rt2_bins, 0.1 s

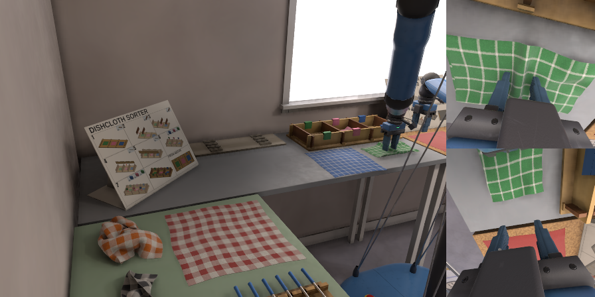R 393 -288 97, 1 0 -100, 100 1 1, 48. L 397 -132 14, 0 0 -100, 0 -100 0, 38. Base. Camera -765 1124 629, 87 -32 -38, -34 -94 0

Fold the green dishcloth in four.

0 128 128 128 128 128 128 124 128 128 128 128 129 128 153 128 128 128
